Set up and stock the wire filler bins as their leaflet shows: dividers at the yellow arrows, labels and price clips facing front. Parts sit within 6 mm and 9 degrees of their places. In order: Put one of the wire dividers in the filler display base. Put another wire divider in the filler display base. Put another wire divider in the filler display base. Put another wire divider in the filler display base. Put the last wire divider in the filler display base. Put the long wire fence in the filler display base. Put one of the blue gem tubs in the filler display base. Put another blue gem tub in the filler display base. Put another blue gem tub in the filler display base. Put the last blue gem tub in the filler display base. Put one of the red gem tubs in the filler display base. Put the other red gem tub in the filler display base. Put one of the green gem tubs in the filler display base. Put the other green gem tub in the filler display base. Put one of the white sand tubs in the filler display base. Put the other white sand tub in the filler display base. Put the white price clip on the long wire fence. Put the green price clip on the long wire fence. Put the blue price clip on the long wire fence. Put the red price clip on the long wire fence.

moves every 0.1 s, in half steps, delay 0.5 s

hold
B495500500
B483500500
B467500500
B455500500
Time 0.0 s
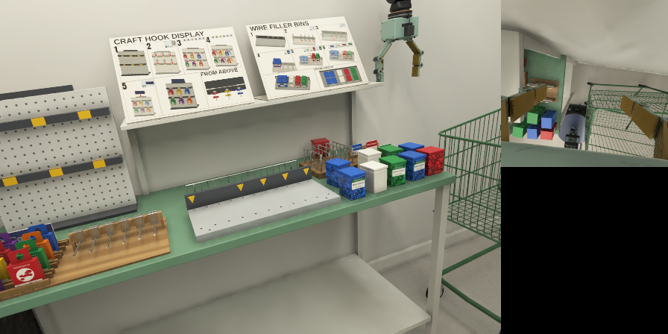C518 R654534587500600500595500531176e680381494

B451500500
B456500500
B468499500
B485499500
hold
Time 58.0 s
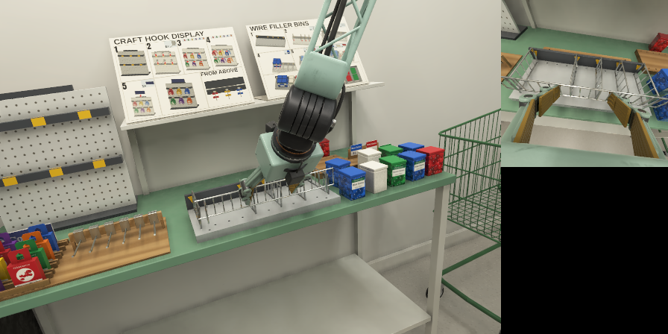C518 R501583441478571567595500531122e579421382

R500504500
hold
hold
R500506500
R502514499
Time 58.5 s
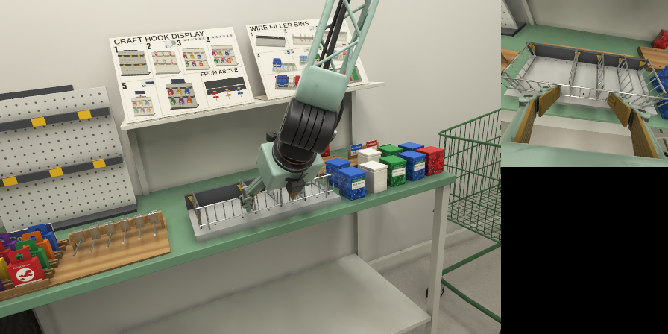C518 R501588442478571567595500531122e576425382

R500518500
R500514500
R500508500
hold
hold
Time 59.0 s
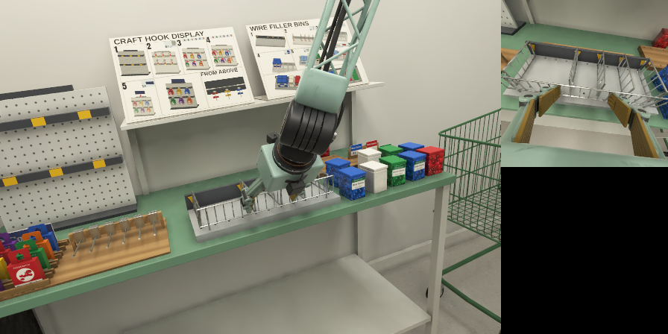C518 R501590442478571567595500531122e575426382

R500502500500500500510
R500502500500500500509
hold
hold
hold
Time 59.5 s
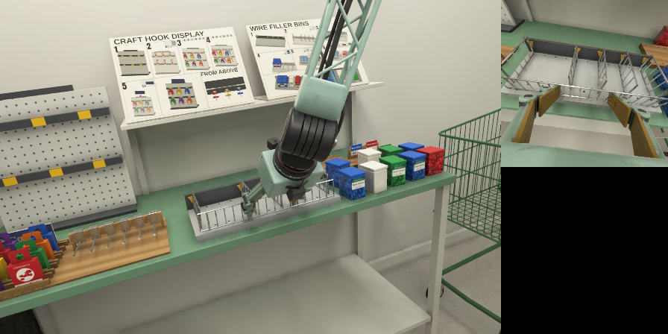C518 R501592442478571567595500531122e574428382

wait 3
R506486488
R509474475
R509468470
R507472474
R509462473
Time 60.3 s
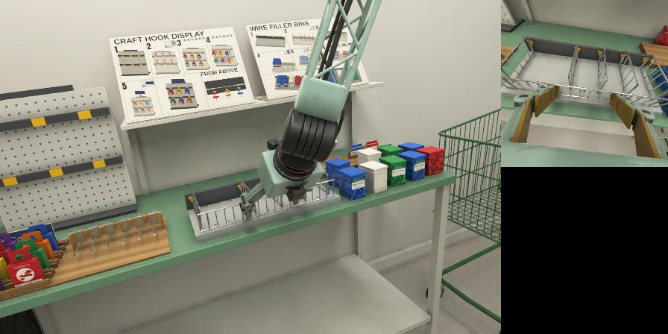C518 R501593442478571567595500531132e574428382

R513444472499500498460
R514420492499496498460
R521406519498488494460
R555428543496472485460
R592466555494458477460
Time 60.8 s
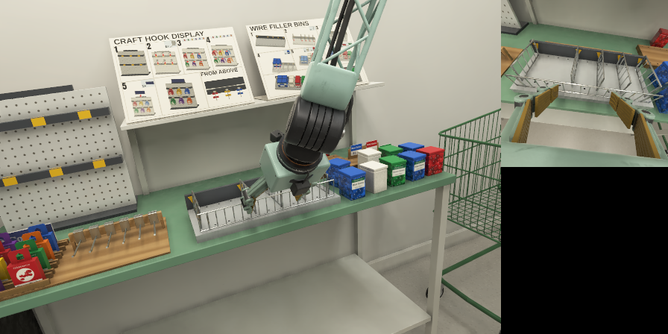C518 R503586436477571567595500532132e577423379

R616492559492452473472
R623498558489452473500
R624500557488456472500
R624500557486458473500
R623500558487460474500
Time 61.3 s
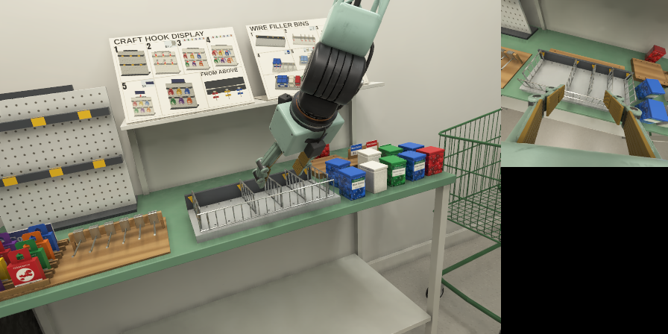C518 R512568438473573562589495545096e590405381

R624500560486462476500
R620502558486464476500
R619502556485466478500
R609502551488470482500
R597504545489474483500
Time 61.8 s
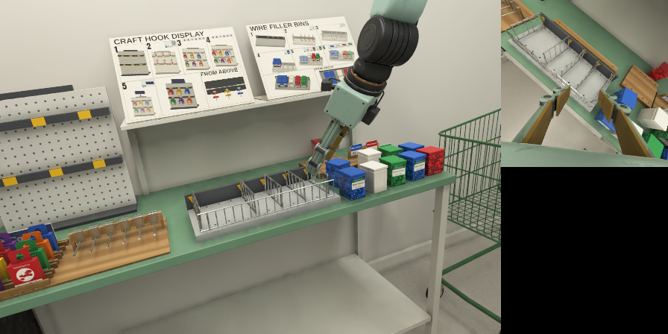C518 R542567452467584543560483578075e611388402

R580508536493478485500
R569510532493482488500
R564510529494484489500
R564510529494484489500
R570510531496482488500
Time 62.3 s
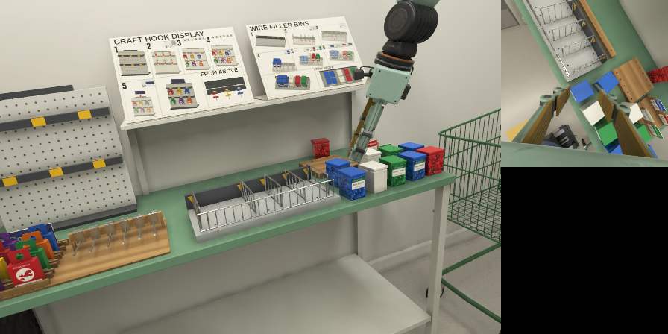C518 R571566466471593524530485594075e632379422

R579510535494478487500
R598508543494470482500
R612506551493464478500
R620504555493460475500
R613508553492460473500
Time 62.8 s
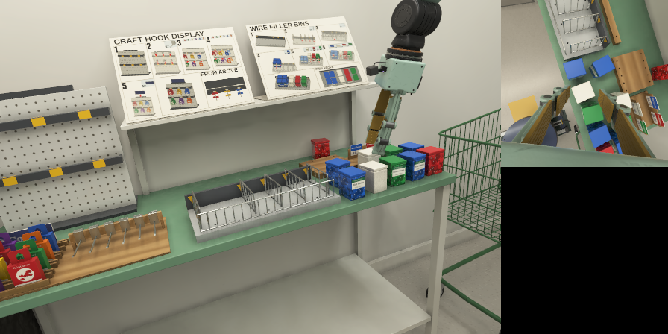C518 R587566474477596514511488599075e642376432

R582520539494468477500
R549532523498478481500
R519532511502488486500
R507522505
R501512502
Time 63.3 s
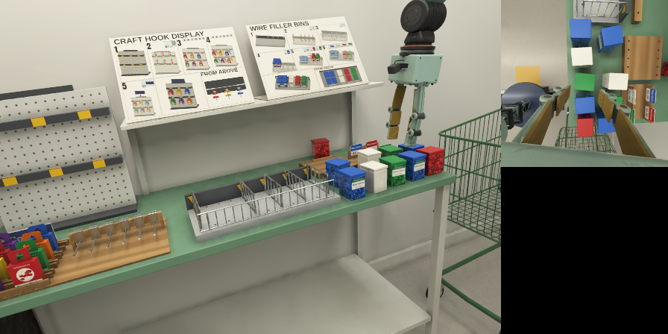C518 R613567485489599503479495598075e654376443

R500504500
hold
hold
hold
R500516500500498500500
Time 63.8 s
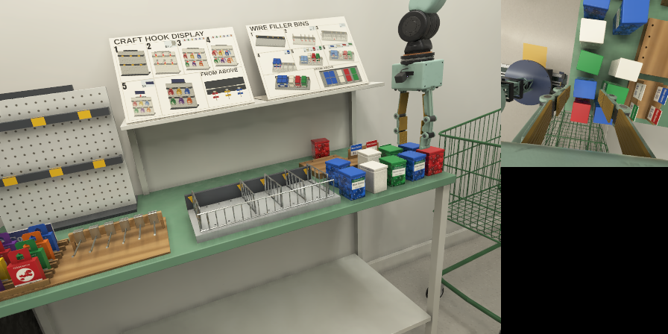C518 R622573490500600499465501594075e654381452

R497532500
R497542500500498500500
R499540498
R502530499
R500520500
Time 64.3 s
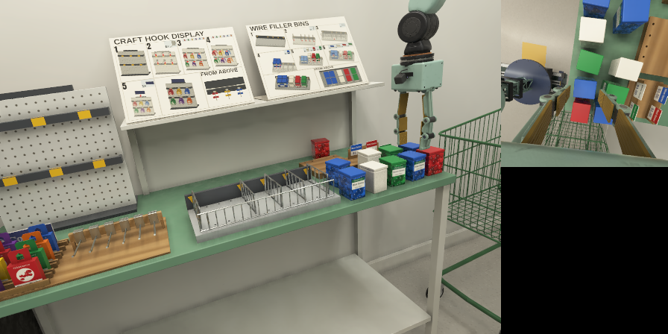C518 R622573490500600500465500594075e653381452

R500506500
hold
hold
R500500500500500500477
hold
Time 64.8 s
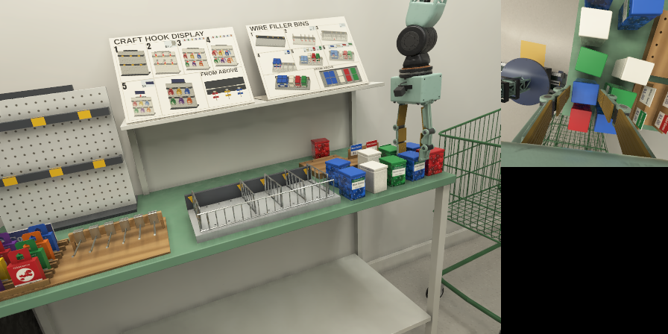C518 R622583490501600500464501593075e648387458

hold
hold
hold
hold
hold
hold
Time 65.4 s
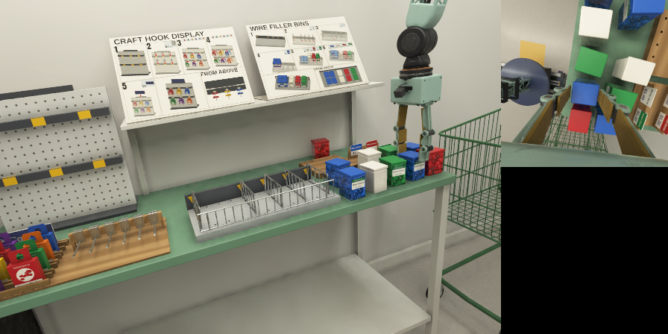C518 R622583490500600500464500593068e647388458

R500488500
R500476500
R500458500
R498442501
R500416500
R494396499
R463406491
R423432487500500500500
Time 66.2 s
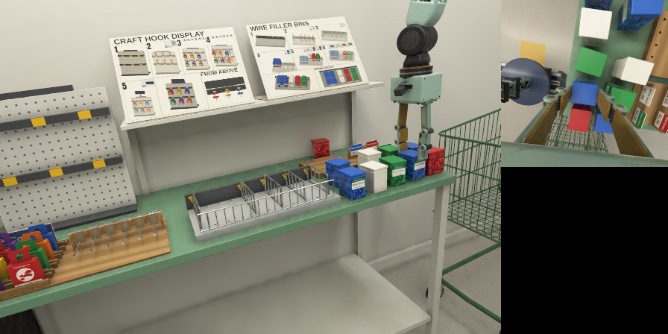C518 R622581490500600500464500593065e649386457

R388466481
R375486477
R367500478
R368500475499502506500
R368500475
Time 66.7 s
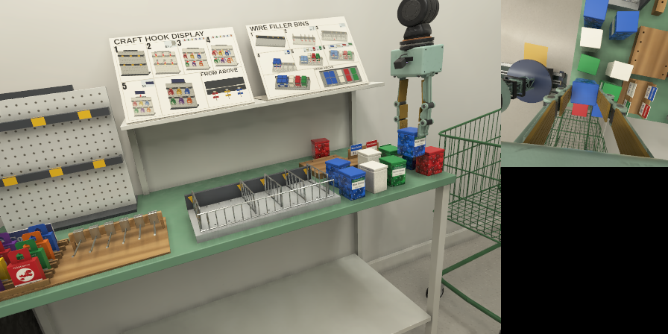C518 R620560489499600500464500593065e658374443

R368498475
R367500478
R369500476499502506500
R367500478
R367500478
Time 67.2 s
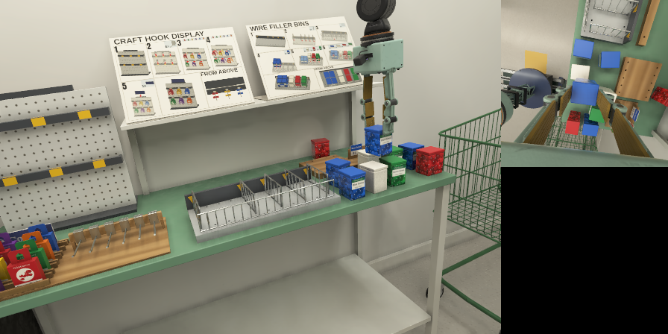C518 R589556484503600500464501593065e642378437

R366500476
R366500476
R369500476502502506500
R369500476
R367500478
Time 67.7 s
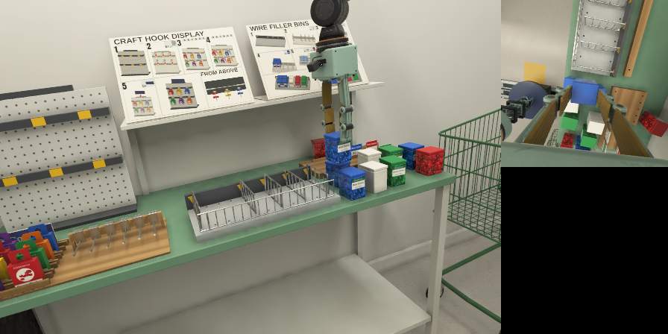C518 R555556478502600500466501594065e624388433

R367500478499500506500
R367502478499502506500
R366502479
R367502478
R367500478
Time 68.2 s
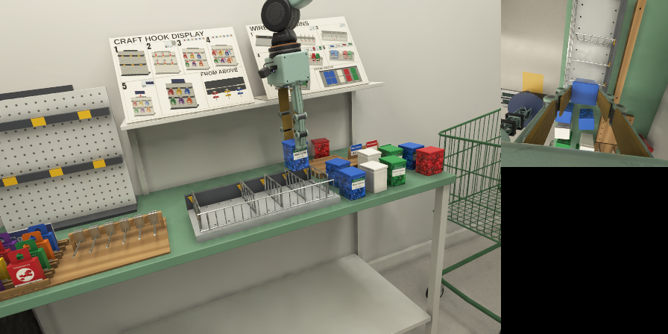C518 R521555471502600500467501594065e605402429

R379502479
R390502483
R401516484501502507500
R413544487
R437568491
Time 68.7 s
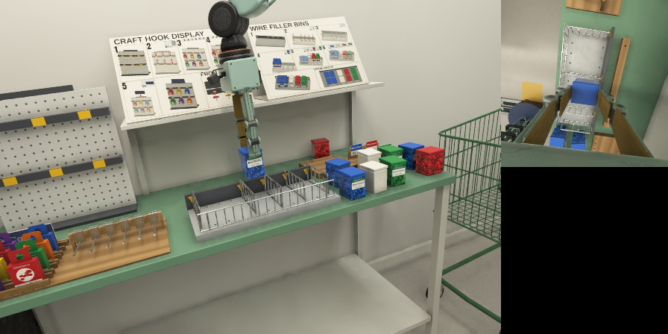C518 R484555465503600499468502595065e582430426

R466572496
R490552500
R500532503
R502516503
hold
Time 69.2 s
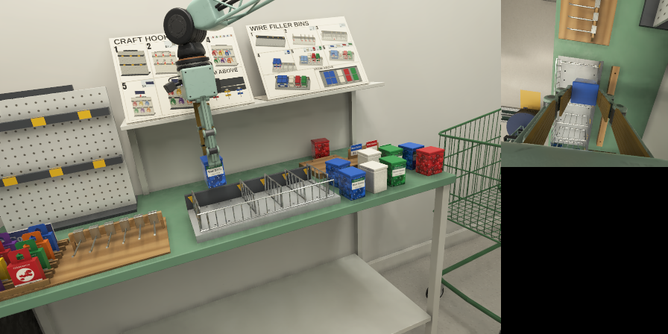C518 R460558460502600500469501595065e569455424

hold
hold
hold
R500510500
R500520500
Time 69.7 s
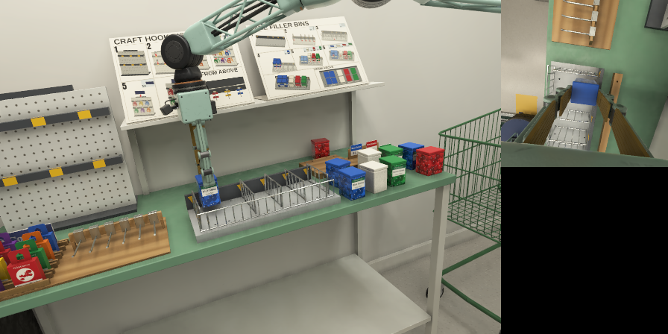C518 R456571460500600500468500595065e566463424

R500528500
R500524500
R498516501
R500510500
R500502500
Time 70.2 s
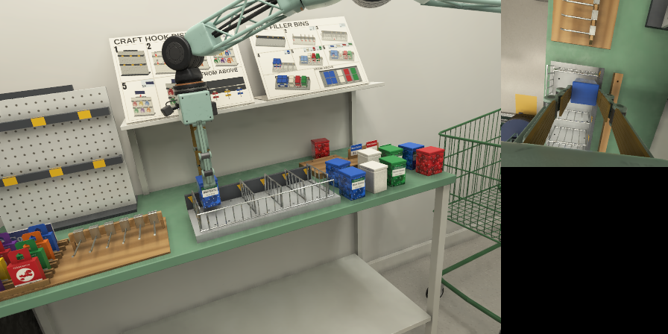C518 R456572460500600500468500595065e566463424

hold
hold
R500502500500500500510
hold
hold
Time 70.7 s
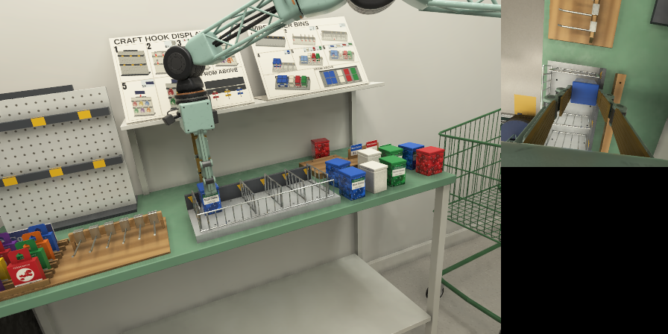C518 R456577460500600500468500595065e565466424

hold
hold
hold
R500488500
R500474500
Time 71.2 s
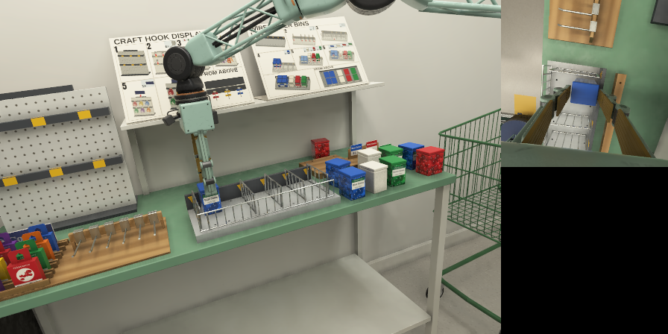C518 R456578460500600500468500595075e565467424

R500464500
R504464502500500500503
R526462507500498500503
R552458515500498500503
R581466525500496500500
R599486531500496500500
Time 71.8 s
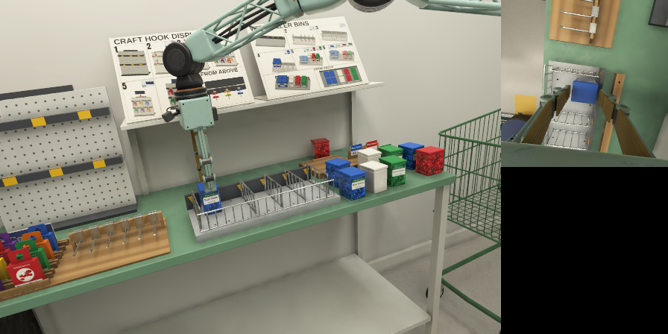C518 R456574460500600500468500595075e565466424

R613500536499494498500
R617496538499494498500
R619498538499494496500
R619498538499494496500
R619500538499494496500
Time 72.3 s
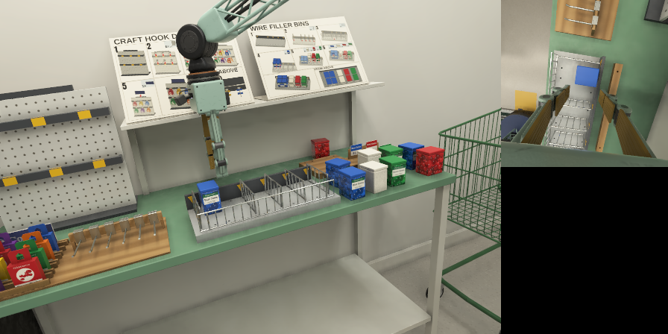C518 R468566463499600500466499594078e573447425

R619500538499494496500
R621500540
R619500538499496496500
R618500539499494496500
R618498539501494494500
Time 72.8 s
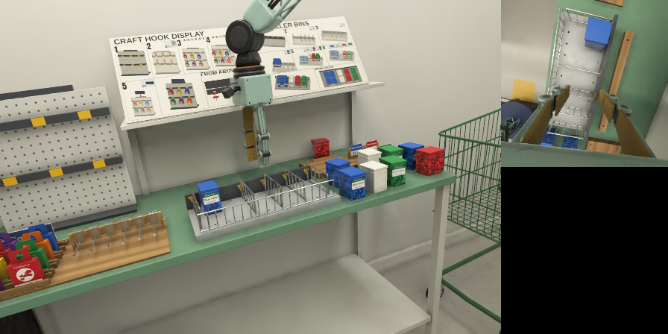C518 R498566473498600500461499592078e590421431

R619500538499494493500
R619500538499494496500
R615504539499494496500
R605506536
R574518526501496494500
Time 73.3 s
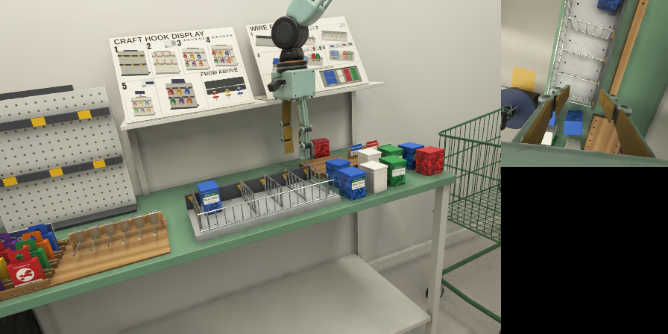C518 R529566483497600500457499590078e607405437

R545530515
R518534506
R505526503
R498510501500500497500
hold
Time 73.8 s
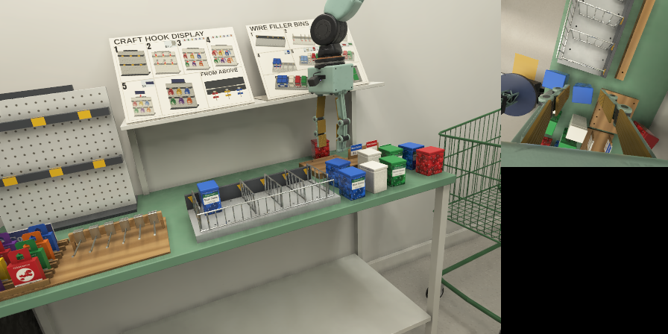C518 R558567492498600500453499588078e622395444

R500500500
hold
hold
hold
R500516500
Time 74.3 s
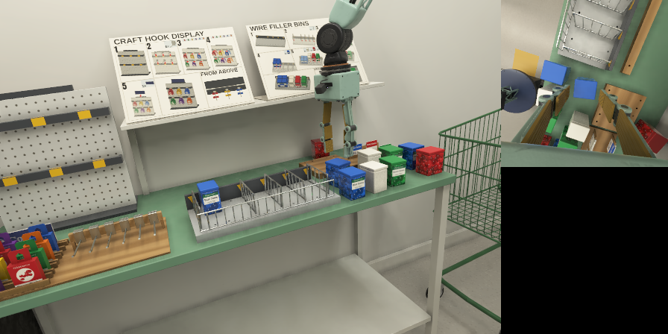C518 R562573493500600500452500588078e622397447

R500530500
R500542500
R500540500
R500530500
R499520498
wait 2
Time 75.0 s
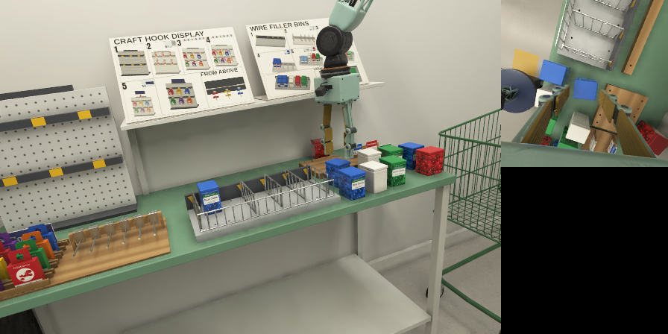C518 R562576493500600500452500588078e621399448

R501500502
R501500502500500500474
hold
hold
hold
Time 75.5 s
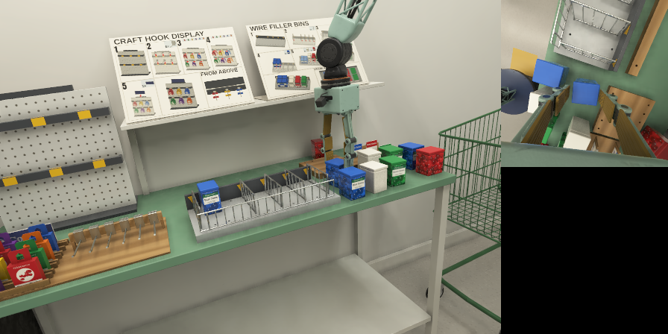C518 R562583493500600500452500588078e618403450

hold
hold
hold
hold
R500490500
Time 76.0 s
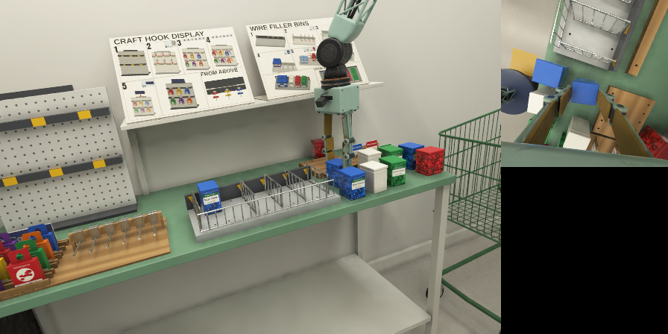C518 R562583493500600500452500588065e618403451

R500476500
R500460500
R500446500
R500420500
R493398498
R468402489500502500500
R435424480499504498500
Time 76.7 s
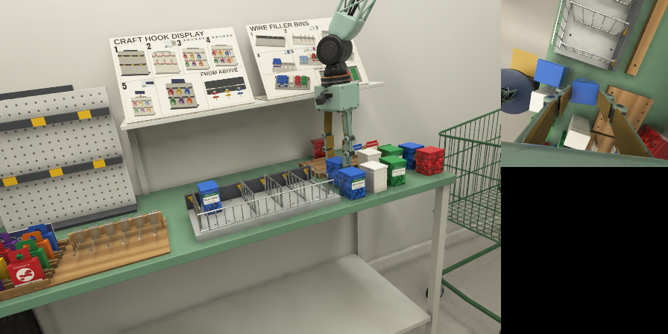C518 R562579493500600500452500588065e619401449

R402460470499506498500
R383486465500506500500
R375502461501506502500
R375500461501506504500
R375498461501506504500
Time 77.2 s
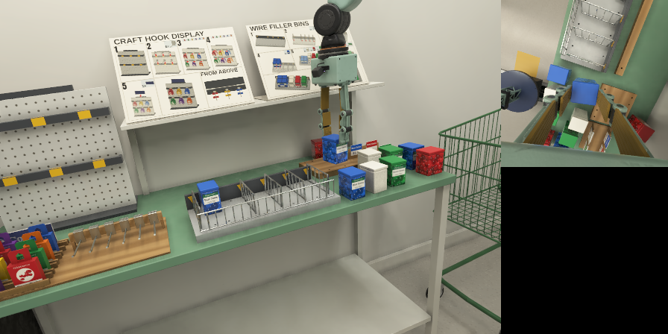C518 R559559492499600500453499588065e626391443

R375500461499506506500
R375500461499508506500
R376500463501508504500
R375498461502506506500
R373500463502506506500
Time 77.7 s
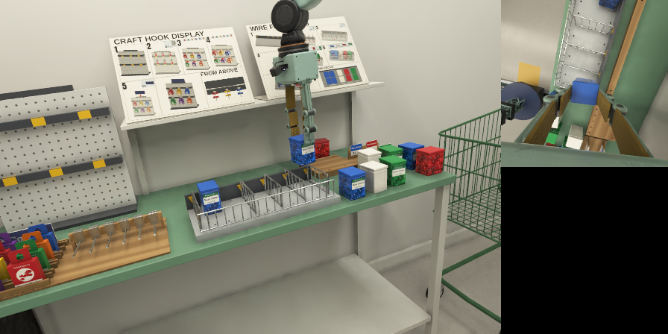C518 R529556483502600500458501591065e611400436

R375500461501506507500
R379506463499506506500
R402532470501506504500
R428562480
R463572491501502507500
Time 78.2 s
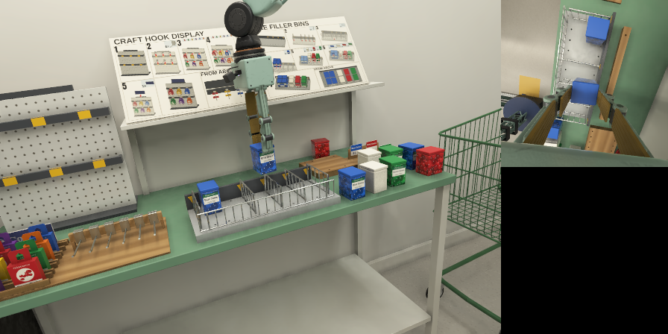C518 R496555473502600500464501593065e593417431

R488558497
R500534500
R501520502
hold
hold
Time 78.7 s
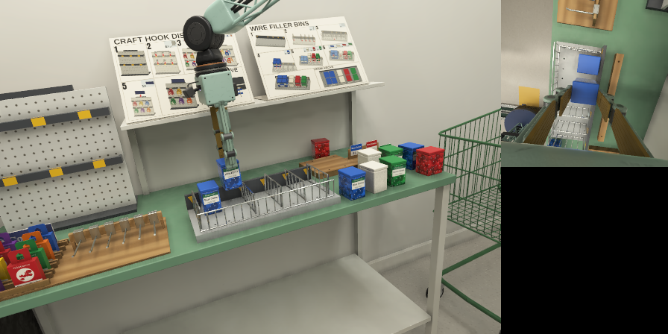C518 R471565465502600500468500595065e575443426

hold
hold
R500510500
R497520500
R497528500
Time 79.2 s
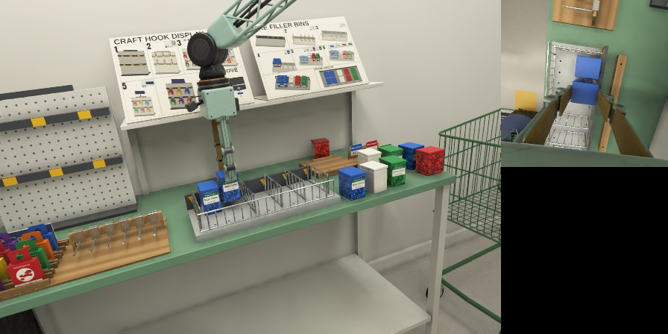C518 R471571465500600500468500595065e575444427

R497524500
R499518498
R499510498
hold
hold
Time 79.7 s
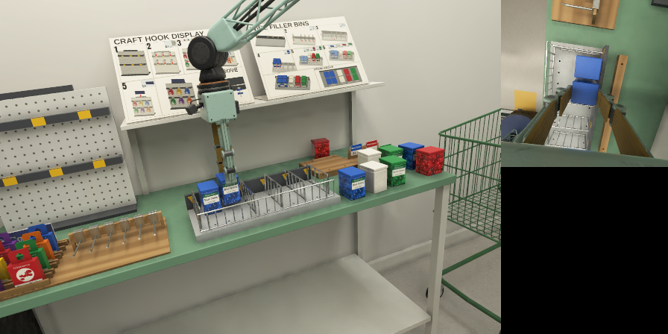C518 R471574465500600500468500595065e574445427

hold
hold
hold
R500502500500500500510
hold
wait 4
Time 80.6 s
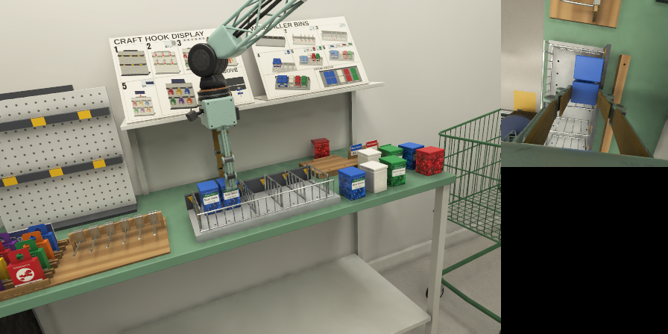C518 R471577465500600500468500595065e573448427

R500486500
R500474500
R500462500
R507462502500502500489
R530460509500508500500
R561460518500516500500
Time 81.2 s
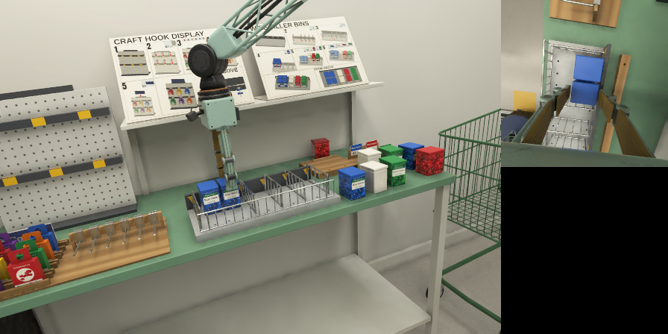C518 R471578465500600500468500595075e573448427

R594470528499524498500
R614488535499530498500
R624498540498534497500
R625498539498534497500
R625498539499532496500
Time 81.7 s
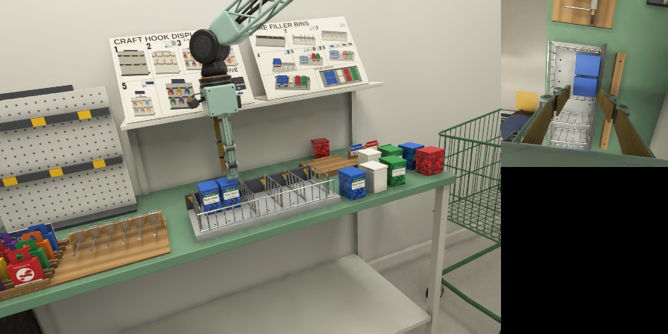C518 R474568466499600501472499596071e576441427

R625498539499532496500
R624498537499534496500
R625498539498534494500
R625500539498532494500
R624498540499532496500
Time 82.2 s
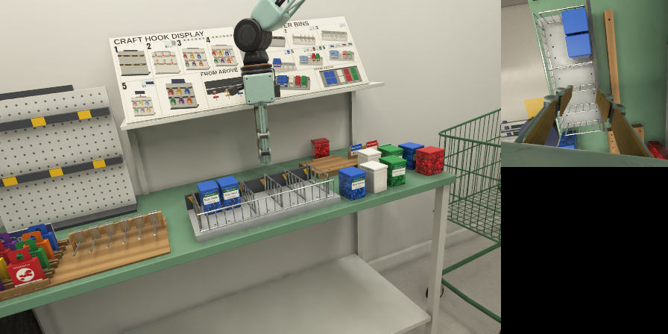C518 R504566475498600500500500600064e593418432

R625500539499534496500
R622498538499534496500
R624500540499532496500
R625498539501532494500
R625500539499534493500
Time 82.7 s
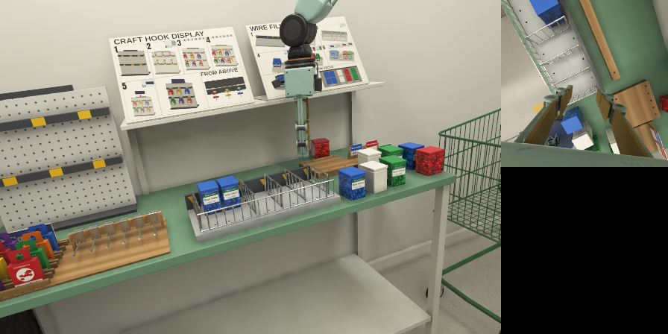C518 R536566485498600500529501596064e610402438

R622500538498534494500
R624500540499534496500
R625500539499532496500
R624500537501532494500
R622500538501534494500
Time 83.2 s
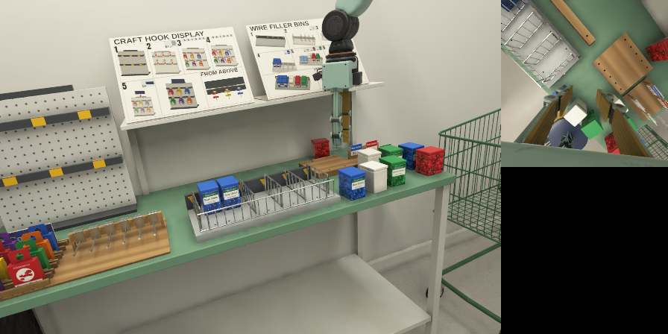C518 R568565494498600500556501583064e628392445

R622498538499534496500
R624500540499532496500
R619502538501532494500
R607506535502530496500
R577522526502520496500
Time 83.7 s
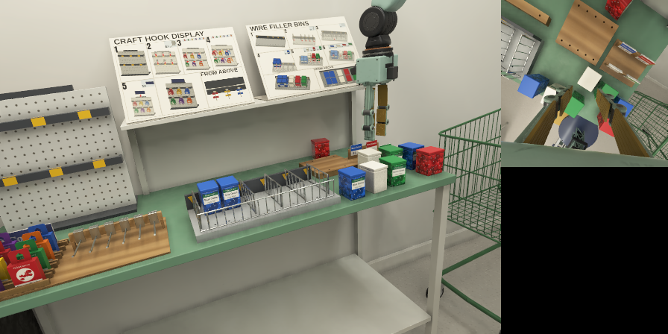C518 R600565504498600500578501563064e645385452

R545534515501512494500
R518534506
R505522503
hold
hold
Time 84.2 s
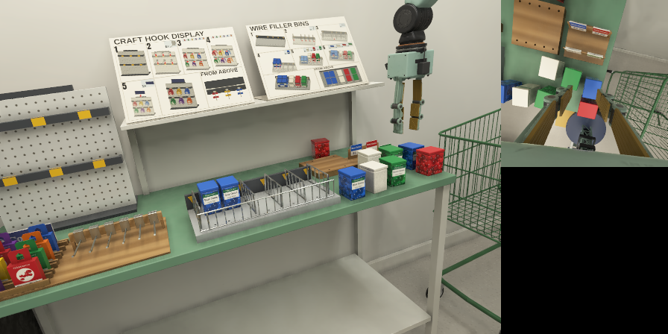C518 R630566513498600500592502538064e663381459

hold
hold
hold
hold
R500516500
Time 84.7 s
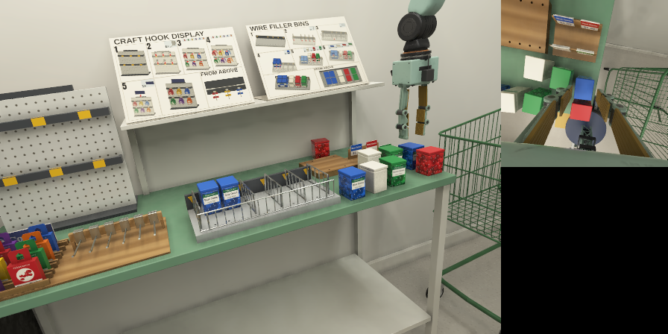C518 R634571514500600500594500535064e663384464

R502532499
R500544500
R500540500
R500530500
R500520500
R500508500501498502500
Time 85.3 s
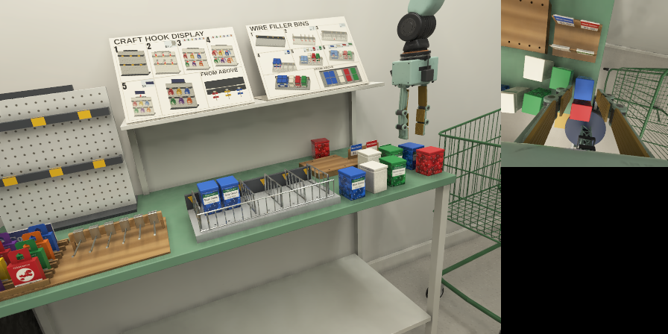C518 R634572514500600500594500535064e662385465

hold
hold
R500500500500500500478
R500500500
hold
